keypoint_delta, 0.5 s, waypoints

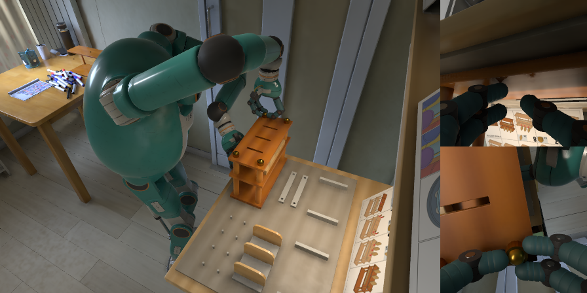R 128 564 790, 0 100 1, -78 0 62, 8, tips 0 -13 129, 12 16 131, -12 8 129. L 66 710 680, 44 61 -66, 83 0 56, 12, tips 0 15 145, 12 -14 147, -12 -14 147. Base. Camera 753, -3 66 75, 100 5 0

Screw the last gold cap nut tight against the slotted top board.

R501500501504500498497500504t500498500i500502500m500502500 L500504499502501504495501499t500500500i500491503m500500500 B500500500
